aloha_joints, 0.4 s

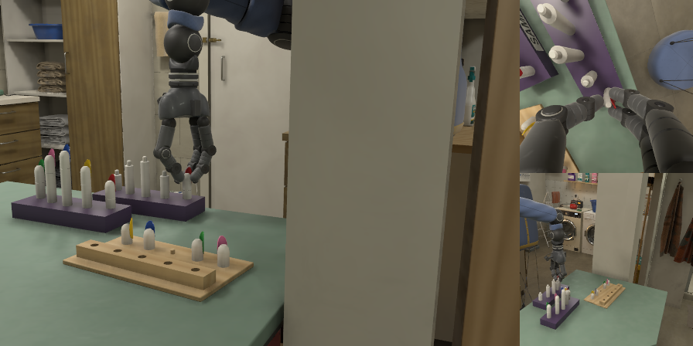R joints 111 36 -116 118 -70 8 7, 678 -154 90, 3 2 -100, -95 30 -2, 6, tips 0 -15 176, 15 13 177, -15 14 178. Torso joints 657. Camera 1543 561 341, -83 -51 -22, -53 85 2
[1.944, 0.635, -2.017, 2.056, -1.213, 0.135, 0.116, 0.04, 0.000, -0.015, 0.176, 0.015, 0.013, 0.177, -0.015, 0.014, 0.178, 0.657]

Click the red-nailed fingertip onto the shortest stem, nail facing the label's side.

[1.943, 0.634, -2.018, 2.056, -1.213, 0.133, 0.116, 0.14, 0.000, -0.022, 0.176, 0.015, 0.023, 0.178, -0.015, 0.023, 0.178, 0.657]
